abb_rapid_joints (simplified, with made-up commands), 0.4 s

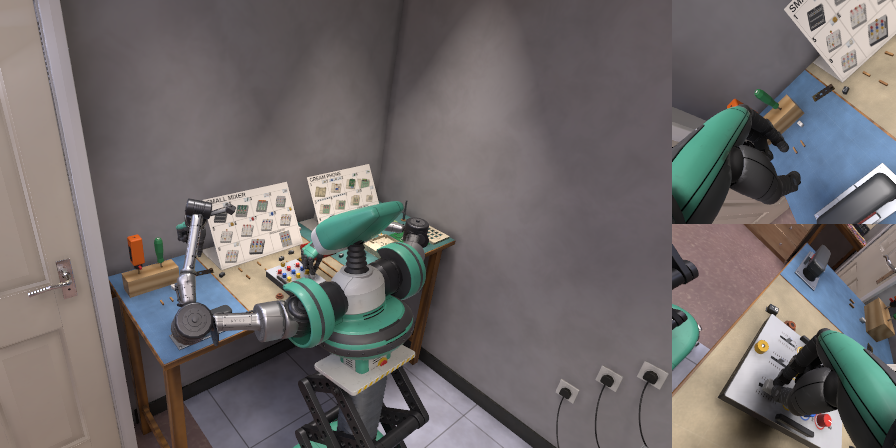R joints 102 65 -89 115 117 -63 -47, 432 -131 62, 2 1 -100, -3 100 1, 0, tips 15 39 125, 17 50 125, 6 44 73, -10 41 65, -22 39 59. L joints 122 76 -70 107 93 -93 22, 472 330 292, 0 0 -100, -99 17 0, 15, tips 15 -26 124, 15 -68 125, 6 -44 74, -9 -40 66, -21 -39 60. Torso joints 191. Base. Camera -739 862 1065, 65 -61 -45, -65 -76 8
T_ROB_R: MoveAbsJ [102.4,64.7,-89.3,115.4,117.3,-63.2,-47.3], v10, fine, tool0;
T_ROB_R: g_MoveTo 0.0;
T_ROB_R: Set_thumb [14.7,38.7,124.6];
T_ROB_R: Set_index [17.3,49.8,125.1];
T_ROB_R: Set_middle [6.3,43.6,73.0];
T_ROB_R: Set_ring [-9.9,40.6,65.4];
T_ROB_R: Set_little [-21.5,39.4,58.9];
T_ROB_L: MoveAbsJ [121.7,76.5,-70.0,107.0,92.9,-92.6,22.2], v10, fine, tool0;
T_ROB_L: g_MoveTo 14.8;
T_ROB_L: Set_thumb [14.8,-26.0,124.3];
T_ROB_L: Set_index [15.2,-68.0,125.1];
T_ROB_L: Set_middle [5.8,-43.5,74.0];
T_ROB_L: Set_ring [-9.4,-39.6,66.4];
T_ROB_L: Set_little [-20.9,-39.0,59.9];
Set_torso [191.4];
Set_base [0.0,0.0,0.0];

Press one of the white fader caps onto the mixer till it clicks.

T_ROB_R: MoveAbsJ [102.3,64.7,-90.9,115.3,117.0,-62.0,-48.2], v20, fine, tool0;
T_ROB_R: g_MoveTo 0.1;
T_ROB_R: Set_thumb [15.7,49.3,121.3];
T_ROB_R: Set_index [18.4,41.3,122.0];
T_ROB_R: Set_middle [6.3,43.6,69.2];
T_ROB_R: Set_ring [-9.9,40.6,61.6];
T_ROB_R: Set_little [-20.7,40.4,55.2];
T_ROB_L: MoveAbsJ [121.7,76.2,-70.0,106.8,92.8,-92.7,22.2], v10, fine, tool0;
T_ROB_L: g_MoveTo 14.2;
T_ROB_L: Set_thumb [15.0,-25.2,124.3];
T_ROB_L: Set_index [15.0,-67.7,125.0];
T_ROB_L: Set_middle [5.7,-43.7,74.2];
T_ROB_L: Set_ring [-9.5,-39.7,66.4];
T_ROB_L: Set_little [-20.7,-38.9,59.9];
Set_base [-0.1,-0.1,0.0];
